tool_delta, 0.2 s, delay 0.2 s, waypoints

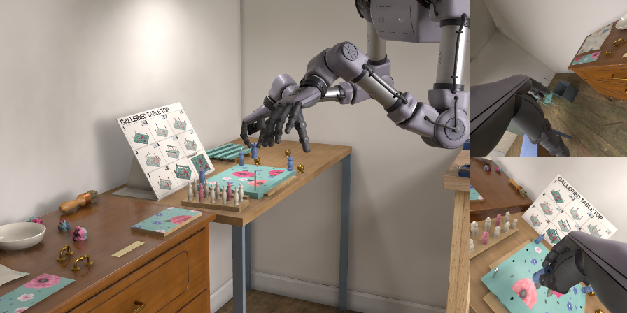R 59 439 2046, 0 100 1, -97 0 24, 13, tips 15 31 124, 21 59 125, 5 60 126, -12 43 56, -28 40 51. L 115 288 1339, -4 93 -36, 77 26 58, 96, tips 15 12 123, 26 -105 124, 5 -106 125, -16 -106 122, -40 -102 103. Base. Camera 604, 0 23 97, 100 1 0

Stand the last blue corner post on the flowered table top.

R579480497500501472487t500510497i500496499m500492496r500500500l500499501 L500500500500500500500 B500500500
